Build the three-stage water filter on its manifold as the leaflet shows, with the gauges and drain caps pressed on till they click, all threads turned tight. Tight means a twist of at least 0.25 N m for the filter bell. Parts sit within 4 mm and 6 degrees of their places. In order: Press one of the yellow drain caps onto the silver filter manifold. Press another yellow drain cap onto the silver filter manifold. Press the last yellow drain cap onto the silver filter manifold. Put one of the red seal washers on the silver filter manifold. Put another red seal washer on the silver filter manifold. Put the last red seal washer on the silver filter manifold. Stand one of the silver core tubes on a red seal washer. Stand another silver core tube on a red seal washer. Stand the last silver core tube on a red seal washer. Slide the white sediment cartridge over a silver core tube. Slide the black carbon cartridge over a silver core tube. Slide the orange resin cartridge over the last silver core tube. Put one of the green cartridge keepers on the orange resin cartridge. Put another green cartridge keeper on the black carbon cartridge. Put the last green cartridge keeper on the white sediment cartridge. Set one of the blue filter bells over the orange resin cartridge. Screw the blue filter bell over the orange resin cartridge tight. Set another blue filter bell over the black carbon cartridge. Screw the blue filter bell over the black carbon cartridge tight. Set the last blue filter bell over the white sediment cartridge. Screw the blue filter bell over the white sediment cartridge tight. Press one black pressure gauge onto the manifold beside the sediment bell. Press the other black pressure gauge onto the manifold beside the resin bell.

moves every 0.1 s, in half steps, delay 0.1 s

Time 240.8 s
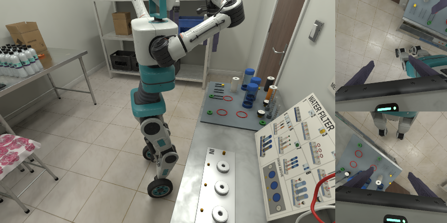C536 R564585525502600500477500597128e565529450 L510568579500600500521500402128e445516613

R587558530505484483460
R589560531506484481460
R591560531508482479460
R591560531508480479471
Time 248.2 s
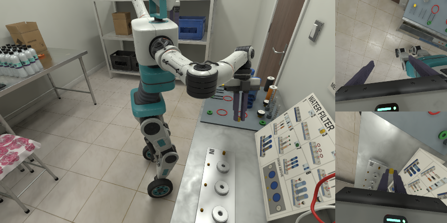C536 R573622394499592462600500498017e524559365 L510568579500600500521500402128e445516613

R459508427498538501500
R459508427498538499500
R457510427500538500500
R455512426499536502500
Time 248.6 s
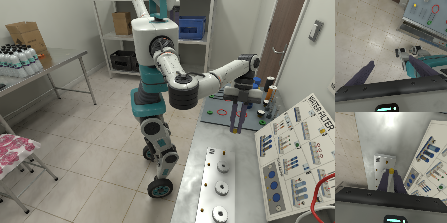C536 R563625376487592464594500466017e507567361 L510568579500600500521500402128e445516613

R455510426498536501500
R455510426498538499500e449502497
R452510423498538499500e451482498
R450512422500536500500e454476499
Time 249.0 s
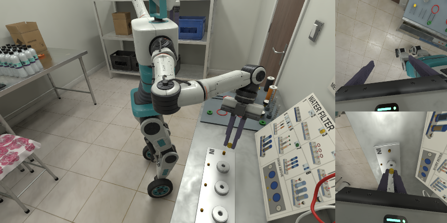C536 R554627362478592469582500443017e499568361 L510568579500600500521500402128e445516613

R448512422500536500500e454476501
R447512419498536499500e461466503 Le500498500
R446514417498536499500e465466504
R444516416498536499500e472482504
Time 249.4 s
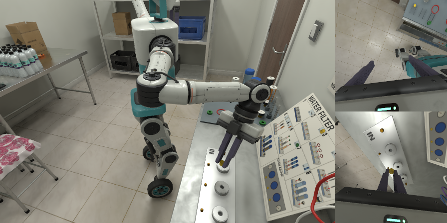C536 R542630344470592476563501423017e489562361 L510568579500600500521500402128e445516613

R442518416498536499500e476496503
R439520417498534499500e485502502
R444522423498526499500e489504501
R451524433498518499500
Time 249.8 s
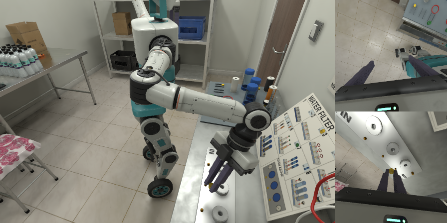C536 R529634326464592485540501409017e484560361 L510568579500600500521500402128e445516613

R468526455
R482524476
R494514492499500502500
R501504498
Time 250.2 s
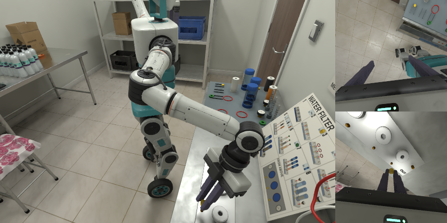C536 R523639317464592486535500406017e483560361 L510568579500600500521500402128e445516613

R502502501500500500500
R500500500
R499502502
R499510504
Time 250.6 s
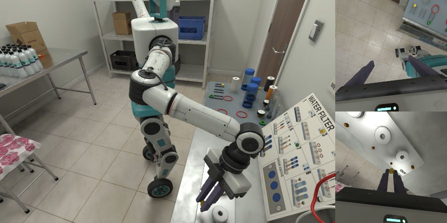C536 R523639317463592486535500406017e484560361 L510568579500600500521500402128e445516613

R499522504
R501534502
R501540502
R500536500
